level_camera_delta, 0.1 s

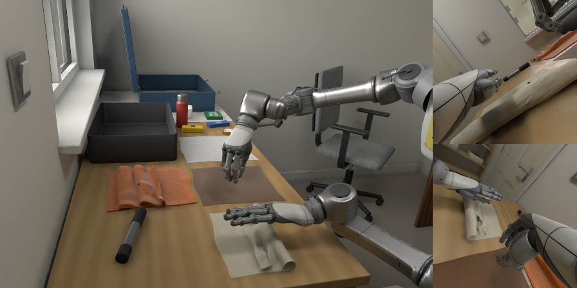R 83 467 952, -5 100 -7, -52 -9 -85, 26, tips 15 29 134, 26 71 135, 7 72 135, -11 43 71. L 126 542 742, -56 82 -11, 80 57 17, 40, tips 30 -104 101, 29 -155 105, 5 -166 110, -19 -157 105. Base. Camera 551, 2 36 93, 100 -5 0

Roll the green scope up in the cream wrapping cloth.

R500500500500500500499t500500500i500500500m500500500r500500500 L502504500501500494501t500500500m500500500r500500500
